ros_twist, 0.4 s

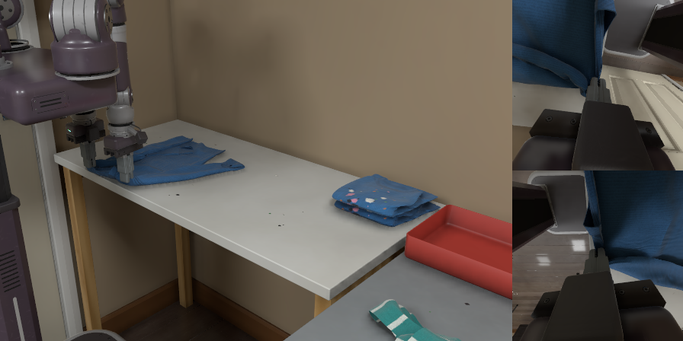R 233 -28 28, -1 -1 -100, 99 17 -1, 4. L 218 131 31, 0 0 -100, -100 1 0, 3. Base. Camera -544 -1234 624, 67 63 -38, 68 -73 0

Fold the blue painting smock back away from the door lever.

right_twist: {linear: {x: 0.000, y: 0.000, z: -0.002}, angular: {x: 0.01, y: -0.02, z: 0.00}}
right_gripper: {position: 0.024}
left_twist: {linear: {x: -0.001, y: 0.000, z: 0.001}, angular: {x: -0.01, y: 0.00, z: 0.00}}
left_gripper: {position: 0.027}
cmd_vel: {linear: {x: 0.000, y: 0.000}, angular: {z: 0.000}}
